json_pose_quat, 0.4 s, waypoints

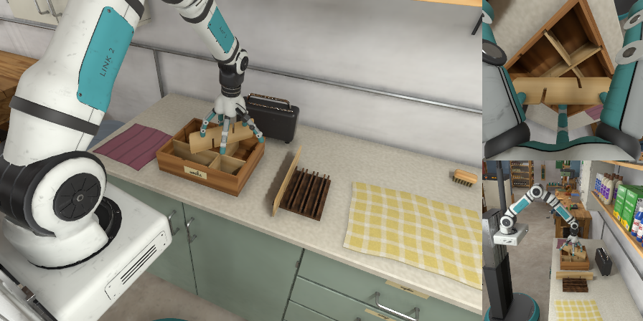R 615 74 177, -1 6 -100, -13 99 6, 150, tips 0 -119 127, 112 -37 129, 48 69 146, -27 37 150, -81 -24 146. Base. Camera -35 -370 717, 66 39 -64, 53 -85 2
{"arm": {"position": [0.615, 0.074, 0.177], "rotation": [0.001, 0.063, -0.997, -0.032], "gripper": 0.150, "thumb": [0.000, -0.119, 0.127], "index": [0.112, -0.037, 0.129], "middle": [0.048, 0.069, 0.146], "ring": [-0.027, 0.037, 0.150], "little": [-0.081, -0.024, 0.146]}, "base": [0.000, 0.000, 0.000]}

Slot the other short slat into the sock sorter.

{"arm": {"position": [0.625, 0.153, 0.174], "rotation": [-0.010, 0.333, -0.942, -0.039], "gripper": 0.135, "middle": [0.046, 0.074, 0.145], "ring": [-0.019, 0.026, 0.148], "little": [-0.084, -0.020, 0.145]}}
